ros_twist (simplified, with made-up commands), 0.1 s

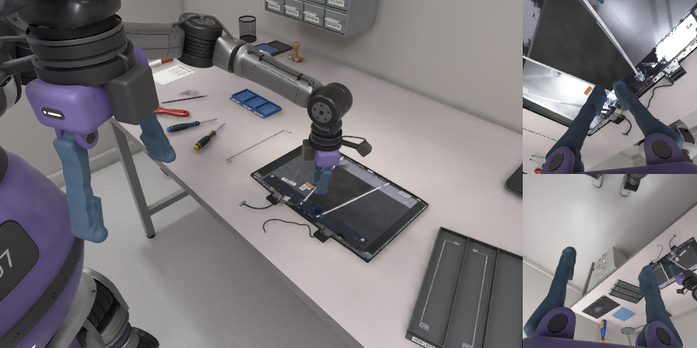R 372 61 379, 0 0 -100, 0 100 0, 100. L 489 491 46, -1 0 -100, 43 -90 0, 13. Camera 584 -139 613, -27 71 -65, 94 34 -1

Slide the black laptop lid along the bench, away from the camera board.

right_twist: {linear: {x: 0.000, y: 0.000, z: 0.000}, angular: {x: 0.00, y: 0.00, z: 0.00}}
right_gripper: {position: 0.100}
left_twist: {linear: {x: 0.002, y: 0.001, z: -0.074}, angular: {x: 0.00, y: 0.00, z: 0.00}}
left_gripper: {position: 0.000}
